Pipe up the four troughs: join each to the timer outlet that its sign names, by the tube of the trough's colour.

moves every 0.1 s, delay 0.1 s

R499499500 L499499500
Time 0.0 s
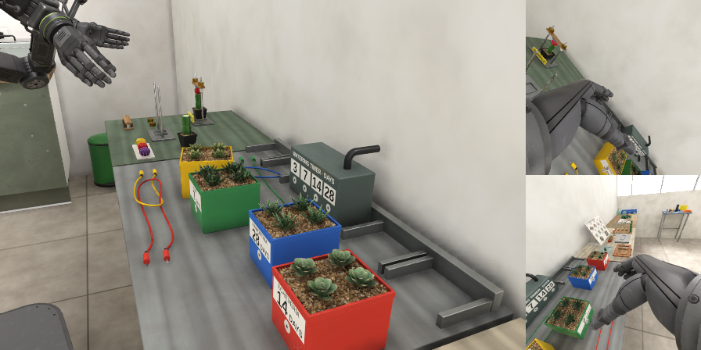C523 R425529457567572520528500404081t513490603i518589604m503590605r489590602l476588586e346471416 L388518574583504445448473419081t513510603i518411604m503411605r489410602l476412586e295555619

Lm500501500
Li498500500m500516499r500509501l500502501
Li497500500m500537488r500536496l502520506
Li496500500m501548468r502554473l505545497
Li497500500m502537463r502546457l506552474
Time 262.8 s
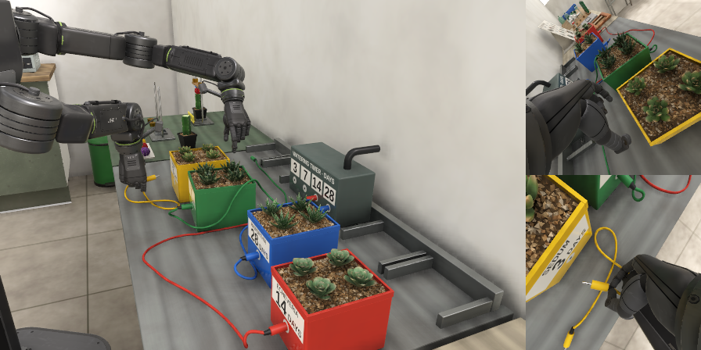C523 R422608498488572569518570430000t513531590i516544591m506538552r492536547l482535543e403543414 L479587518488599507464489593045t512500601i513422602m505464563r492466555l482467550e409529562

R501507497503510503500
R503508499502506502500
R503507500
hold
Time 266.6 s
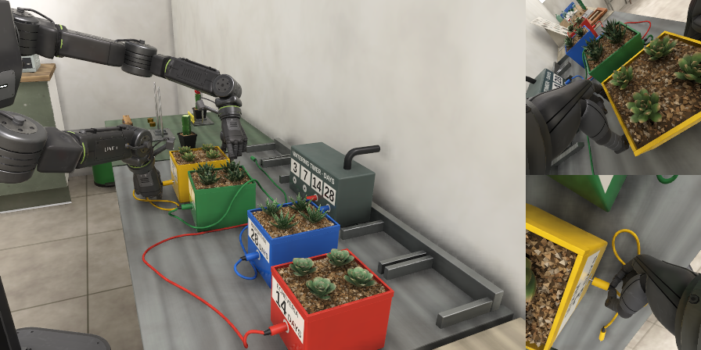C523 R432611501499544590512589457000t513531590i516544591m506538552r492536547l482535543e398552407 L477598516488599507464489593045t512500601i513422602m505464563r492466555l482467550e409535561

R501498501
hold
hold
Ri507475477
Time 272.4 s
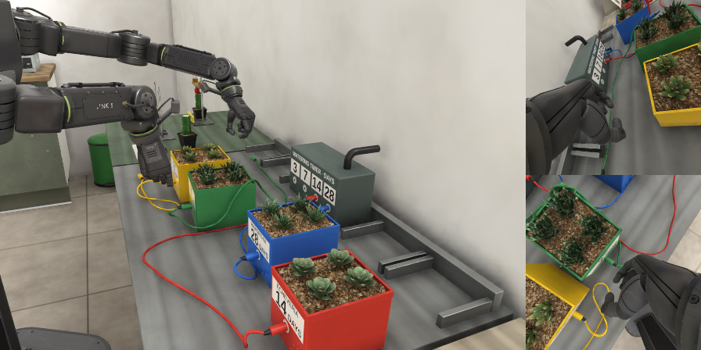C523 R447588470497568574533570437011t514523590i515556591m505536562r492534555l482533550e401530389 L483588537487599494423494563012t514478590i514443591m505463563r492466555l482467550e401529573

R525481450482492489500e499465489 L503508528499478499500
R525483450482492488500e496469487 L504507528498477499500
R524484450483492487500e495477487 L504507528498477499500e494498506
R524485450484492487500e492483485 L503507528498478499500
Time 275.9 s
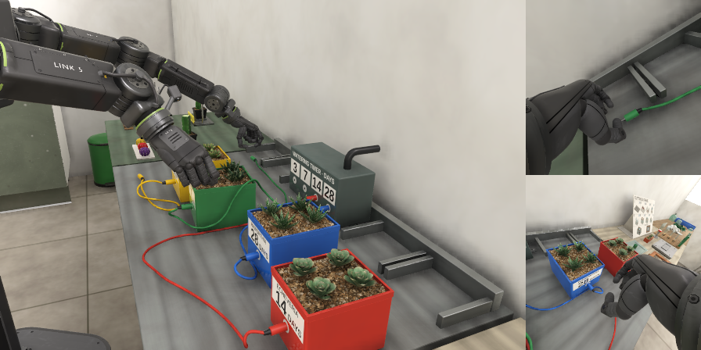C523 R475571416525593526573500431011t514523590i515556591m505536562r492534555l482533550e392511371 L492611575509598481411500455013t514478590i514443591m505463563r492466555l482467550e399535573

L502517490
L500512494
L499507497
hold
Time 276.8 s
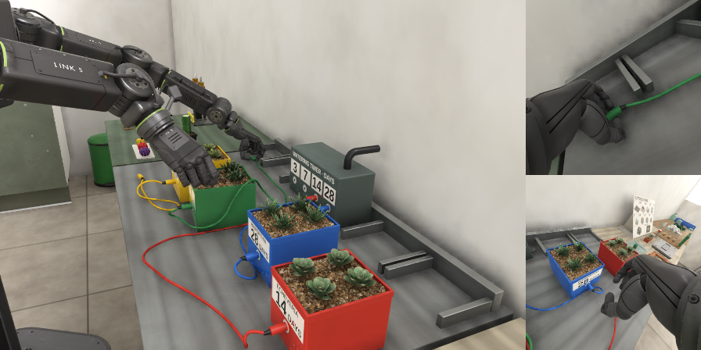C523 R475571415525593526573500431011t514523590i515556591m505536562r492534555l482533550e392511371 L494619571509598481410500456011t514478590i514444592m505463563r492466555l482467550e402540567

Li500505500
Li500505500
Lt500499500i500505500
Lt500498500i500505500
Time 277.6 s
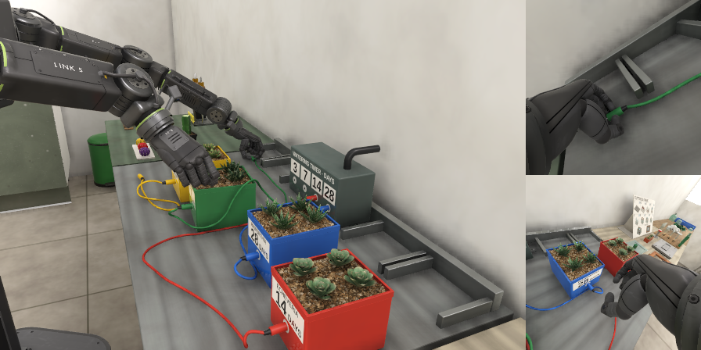C523 R475571415525593526573500431011t514523590i515556591m505536562r492534555l482533550e392511371 L494619571509598481410500456003t514472590i515451592m505463562r492466555l482467550e402540567

Li502509495m500500497r500500498l501500498
Lt501490495i502510495m500500497r500500498l501500498
Lr500500498
Lt501490496m500500497r500500498l500500498
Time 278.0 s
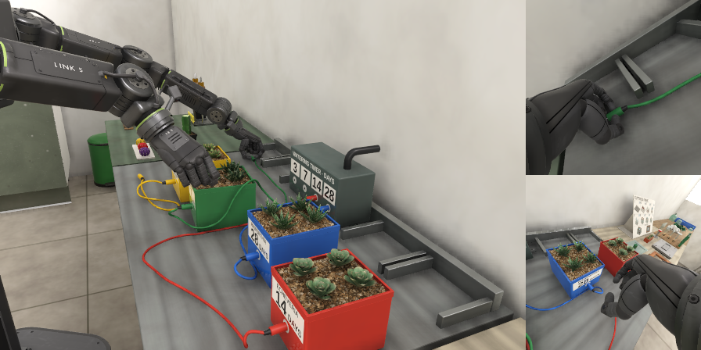C523 R475571415525593526573500431011t514523590i515556591m505536562r492534555l482533550e392511371 L494619571509598481410500456002t515473590i516452592m505463558r492466552l483467547e402540567

Lr500500498l500500498
hold
Lm500500498r500500498l500500498
hold
L498498499500501500500
L496497498500502500500m500499498r500499498l500499499
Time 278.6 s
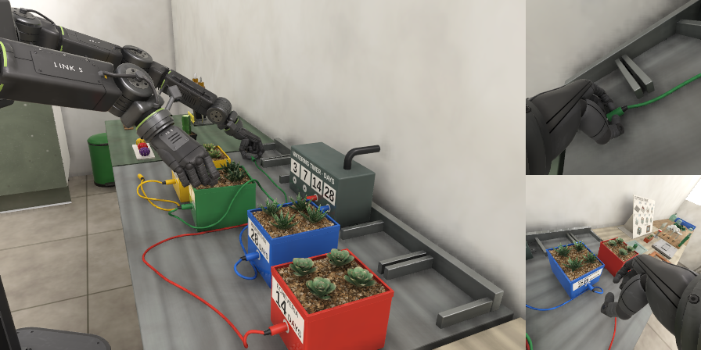C523 R475571415525593526573500431011t514523590i515556591m505536562r492534555l482533550e392511371 L494619571509598481410500456002t515472590i516452592m505463555r492466549l482467545e402540567

L494495498500504500500
L491494497500506500500
L488493496500508500500
L484495495500511500500
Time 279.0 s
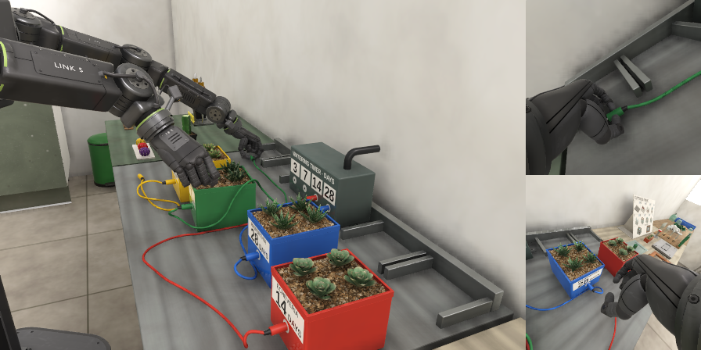C523 R476571415525593526573500431011t514523590i515556591m505536562r492534555l482533550e392511371 L493618571508598481409500459002t515472590i516452592m505462553r492465548l482466544e401539569

L481497494500514500500r499499499l500499499
L479498494500516500500
L479498494500516500500
L479498493500516500500
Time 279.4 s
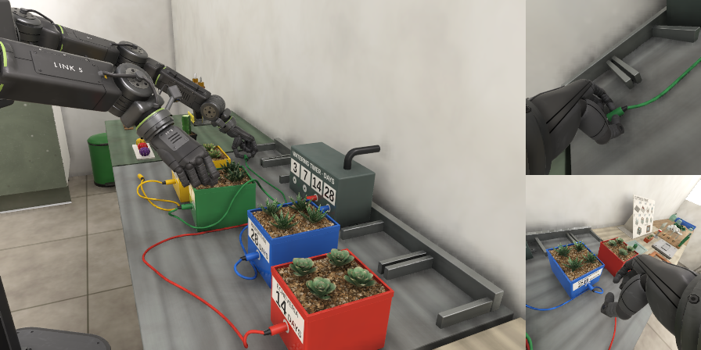C523 R475571415525593526573500431011t514523590i515556591m505536562r492534555l482533550e392511371 L487617570505598480404500474002t515472590i516452592m505462553r491464547l482465543e396538575

L479498493500516500500
L480498494500515500500
L480499494500514500500
L483501495499512500500
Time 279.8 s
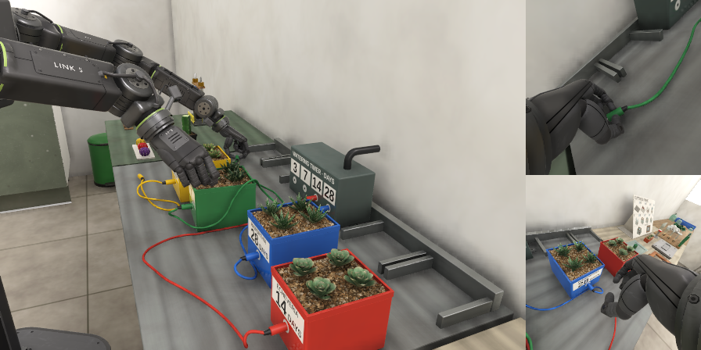C523 R475571416525593526573500431011t514523590i515556591m505536562r492534555l482533550e392511371 L480617568502598480400500493002t515472590i516452592m505462553r491464547l482465543e391537579

L485502496499509500500
L489504496500507500500
L492503497500504500500
L495502498
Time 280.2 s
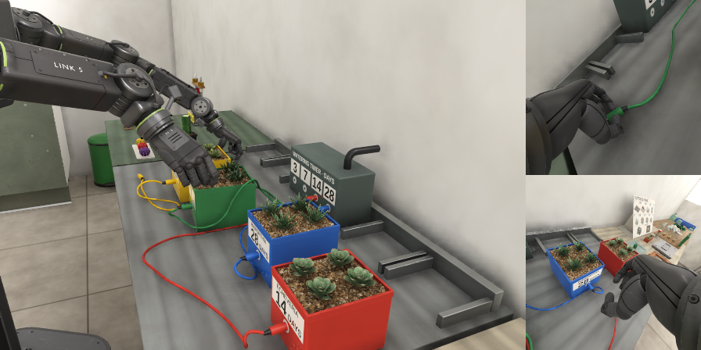C523 R475571416525593526573500431011t514523590i515556591m505536562r492534555l482533550e392511371 L475618566499598479400500505002t515472590i516452592m505462553r491464547l482465543e388538582

hold
hold
hold
hold
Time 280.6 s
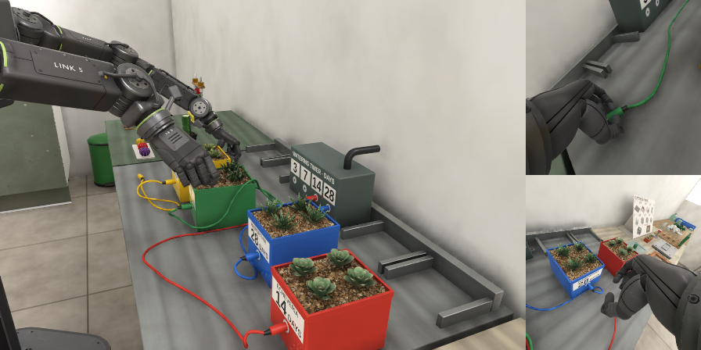C523 R475571416525593526573500431011t514523590i515556591m505536562r492534555l482533550e392511371 L474619566499598479400500507002t515472590i516452592m505462553r491464547l482465543e387538582

hold
Lt501493497i501508496
Lt500497499i500503499
Lt500501500i500499500
L499498498t500501500
L499497499t500502500i500498500
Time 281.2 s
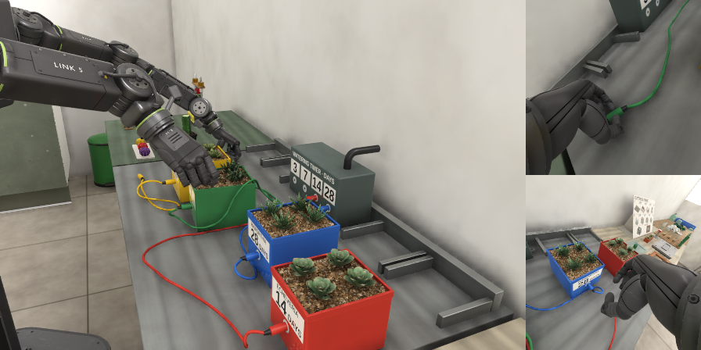C523 R475571416525593526573500431011t514523590i515556591m505536562r492534555l482533550e392511371 L474619566499598479400500507003t515473590i515452592m505462553r491464547l482465543e387538582

L499496499t500503500i500497500
L499491501t499506500i499493500m500500501r500501501l500500501
L499485502t499506501i499491500m500501505r500502503l501502502
L498477502t500503500i499493499m500500505r500501505l500501503e498486507
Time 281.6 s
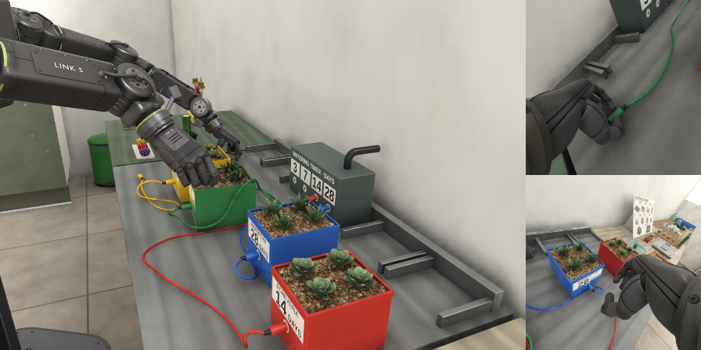C523 R476571416525593526573500431011t514523590i515556591m505536562r492534555l482533550e392511371 L474618566499598479400500507008t515476590i515448592m505462553r491464547l482465543e387538582

L498469499499500499500t500501500i499497499m500500505l501502504e496482509
L496460489498500496500m500500505r500500502l500501505
L494453478497499493500r500499503
L492450465495499489500l500500502
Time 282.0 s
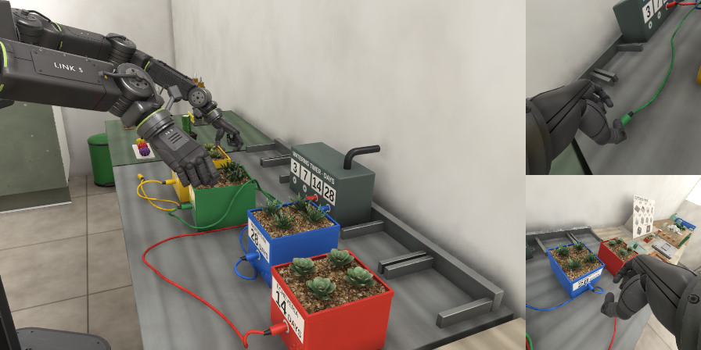C523 R476571416525593526573500431011t514523590i515556591m505536562r492534555l482533550e392511371 L474608566500598478400501506015t514479591i514442591m505463559r491466552l482467547e385532586

L490450457494499487500r500500502l501500501
L490450452493500485500m500500501r500500501
L490451451493500485500
L490452451493500485500r500500501
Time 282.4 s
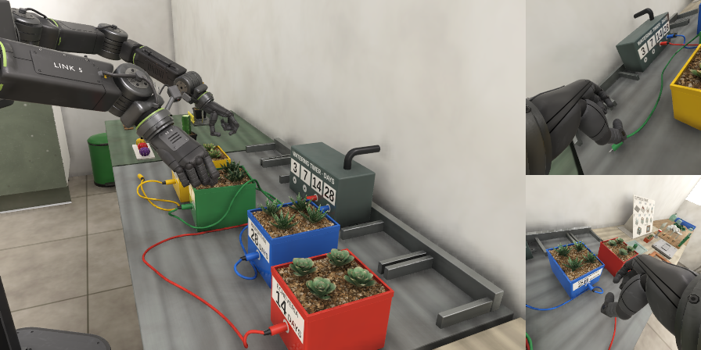C523 R475571415525593526573500431011t514523590i515556591m505536562r492534555l482533550e392511371 L472591553515595473401516505014t514480591i514442591m505463562r491465554l482468550e377525591

L489453451493500485500
L489453450493500485500
L490454451493500485500r500501501
L491456454493501485500
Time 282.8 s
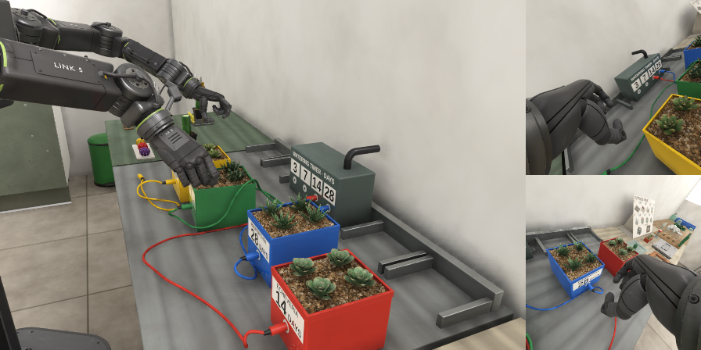C523 R475571416525593526573500431011t514523590i515556591m505536562r492534555l482533550e392511371 L469574535531589467406534503014t514480591i514442591m505463562r491465555l482468550e374524592

L492461459494501486500
L493468467496501489500
L494476475497501492500
L496485485
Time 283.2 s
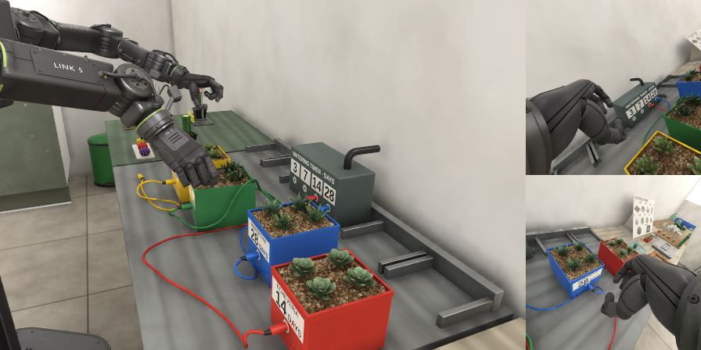C523 R475571415525593526573500431011t514523590i515556591m505536562r492534555l482533550e392511371 L467560520545580461413549501014t514480591i514442591m505463563r492466556l482468550e375526592

L498493493499500498500
hold
hold
hold
